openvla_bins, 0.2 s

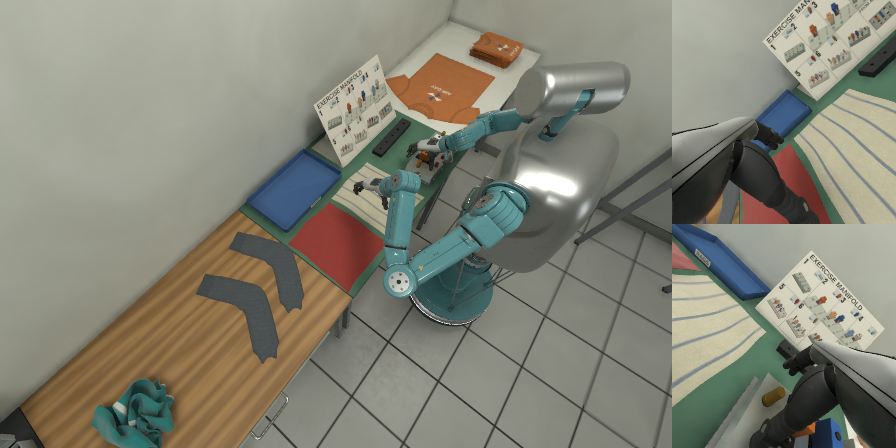R 352 -263 1267, -5 44 89, -78 -58 24, 96, tips 15 -9 124, 21 102 125, 5 102 127. L 129 -91 1085, 1 49 87, 78 54 -31, 96, tips 15 12 123, 21 -106 124, 4 -106 125. Base. Camera 1064, -1 -49 -87

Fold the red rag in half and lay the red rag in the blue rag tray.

128 128 128 128 128 128 255 128 131 129 128 128 128 128 128 128 128 128 128 128 128 128 255 128 128 128 128 128 128 128 128 128 128 128 128
